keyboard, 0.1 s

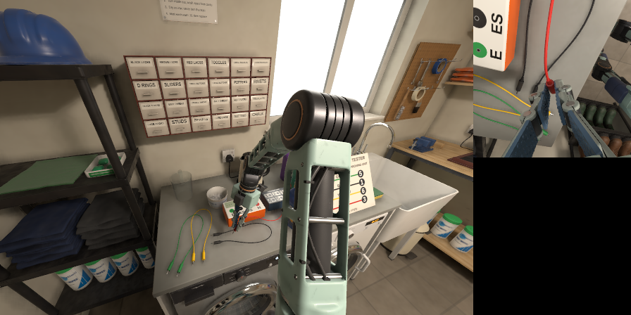R 2 590 465, -21 97 -14, 76 7 -65, 11. Base. Camera 1604, 0 49 87, 100 0 0

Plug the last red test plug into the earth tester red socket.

> d5 r8 w5 i3 q1 l3 x11
